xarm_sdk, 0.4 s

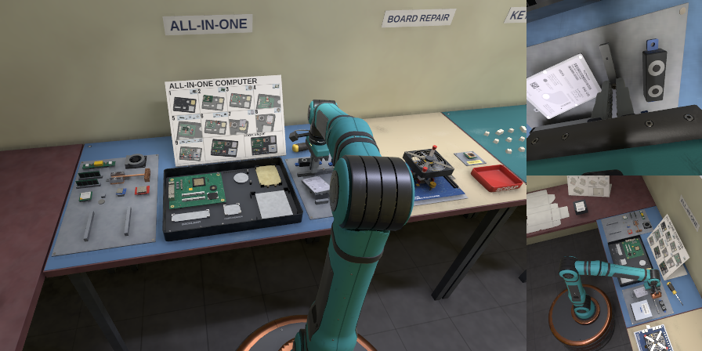R 617 -59 29, 0 0 -100, 99 14 0, 8. Camera -293 213 786, 75 -8 -65, -7 -100 3
arm.set_servo_cartesian([617.2, -58.7, 29.3, -179.9, -0.2, 97.9])
arm.set_gripper_position(62)

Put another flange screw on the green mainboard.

arm.set_servo_cartesian([608.0, -37.5, 76.3, -179.9, -0.1, 97.9])
arm.set_gripper_position(52)
